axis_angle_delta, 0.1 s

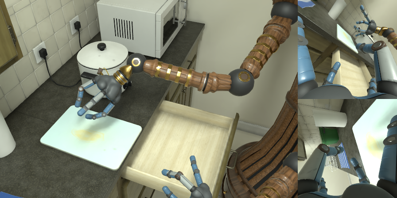R 1055 -201 1077, 86 9 -51, -45 62 -64, 39, tips 0 -30 179, 145 0 159, 0 29 179, -146 0 158. L 857 167 969, 47 -88 -5, 3 -5 100, 80, tips 0 50 179, 146 0 157, 0 -49 179, -145 0 159. Camera 1132 694 1896, -28 -69 -67, -93 38 -1

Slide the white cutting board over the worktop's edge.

right position: 3.5 -2.2 -0.9; rotation: -0.19 -0.96 0.20 4.4; gripper: 3.9; thumb: 0.0 0.0 0.0; index: 0.1 0.0 -0.1; middle: 0.0 0.0 0.0; ring: 0.0 0.0 0.0
left position: 0.0 0.0 0.0; rotation: -0.53 -0.49 -0.70 0.1; gripper: 8.0; thumb: 0.0 0.0 0.0; index: 0.0 0.0 0.1; middle: 0.0 0.0 0.0; ring: -0.2 0.0 -0.3
